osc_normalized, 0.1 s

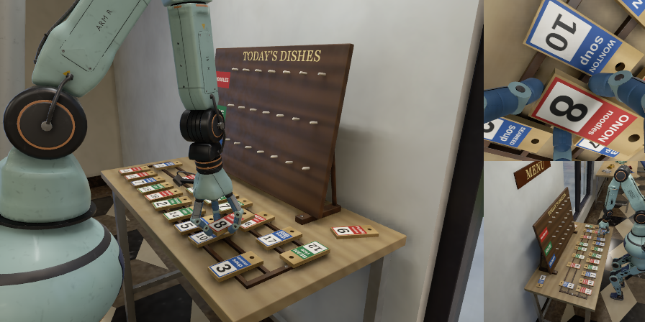R 286 -38 816, 15 0 -99, 99 7 15, 46, tips 0 -28 145, 29 15 146, -29 14 146. Base. Camera -85 -668 1201, 54 79 -29, 82 -57 1

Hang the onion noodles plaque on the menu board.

[0.098, 0.126, 0.081, 0.029, -0.097, 0.042, 0.56, 0.000, 0.000, 0.000, 0.000, 0.000, 0.000, 0.000, 0.000, 0.000, 0.000, 0.000, 0.000]
